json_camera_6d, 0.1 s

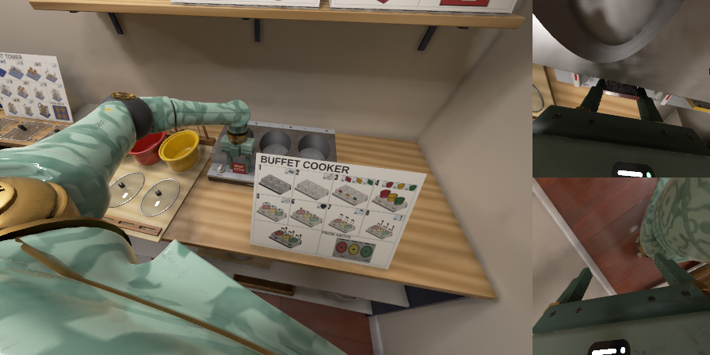R 303 733 564, -13 79 60, -87 -38 32, 110. L -103 -41 731, -6 74 67, 98 16 -10, 55. Base. Head 30 50. Camera 1461, 0 -64 -77
{"right": {"position": [0.303, 0.733, 0.564], "rotation": [-0.476, 0.481, -0.736, -0.870, -0.378, 0.316], "gripper": 0.110}, "left": {"position": [-0.103, -0.041, 0.731], "rotation": [0.180, -0.650, 0.739, 0.982, 0.163, -0.096], "gripper": 0.055}, "base": [0.000, 0.000, 0.000], "head": [0.525, 0.873]}

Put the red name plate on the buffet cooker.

{"right": {"position": [0.303, 0.733, 0.564], "rotation": [-0.476, 0.481, -0.736, -0.870, -0.378, 0.315], "gripper": 0.110}, "left": {"position": [-0.101, -0.043, 0.732], "rotation": [0.180, -0.654, 0.735, 0.982, 0.161, -0.098], "gripper": 0.045}, "base": [0.000, 0.000, 0.000], "head": [0.524, 0.873]}
